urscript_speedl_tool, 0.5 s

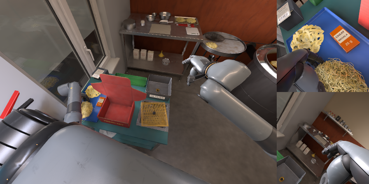R 248 364 376, 0 94 33, 1 -33 94, 96, tips 17 -13 122, 29 106 123, 6 107 125, -18 107 121. L -454 756 405, -8 91 -42, -18 -42 -89, 90, tips 17 6 124, 28 -100 125, 6 -101 124, -17 -99 121. Base. Head 22 55. Camera 798, 0 82 58, 100 0 0

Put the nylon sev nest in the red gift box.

speedl(in_tool([0.001, 0.000, 0.000, 0.00, 0.00, 0.00]), a=5) # right
rq_move(0) # right
set_thumb([0.000, 0.000, 0.000]) # right
set_index([0.000, 0.000, 0.000]) # right
set_middle([0.000, 0.000, 0.000]) # right
set_ring([0.000, 0.000, 0.000]) # right
speedl(in_tool([0.000, 0.024, -0.054, -0.23, 0.00, 0.00]), a=5) # left
rq_move(22) # left
set_thumb([0.000, 0.000, 0.000]) # left
set_index([0.000, 0.000, 0.000]) # left
set_middle([0.000, 0.002, 0.001]) # left
set_ring([0.000, 0.000, 0.000]) # left
set_base([0.000, 0.000, 0.000])
set_head([0.00, 0.00])
